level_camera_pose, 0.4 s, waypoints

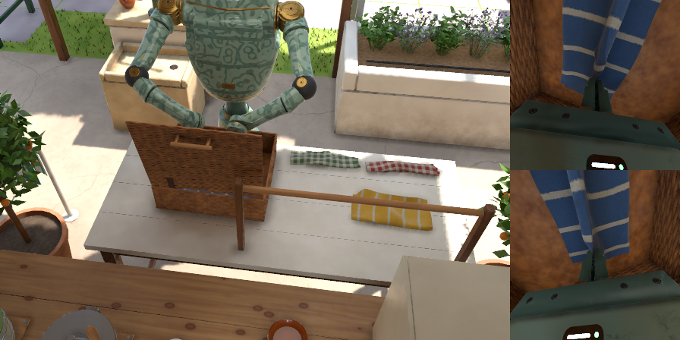R -253 1400 1323, -5 97 -24, -14 -24 -96, 2. L -71 1401 1293, -1 97 -25, 13 25 96, 3. Base. Camera 1474, 0 73 68, 100 0 0
R437850581495597476486476404002 L482850573499597475513525596003 B500500500

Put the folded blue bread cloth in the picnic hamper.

R438857587495598478486478404003 L483857580500597477514523596004
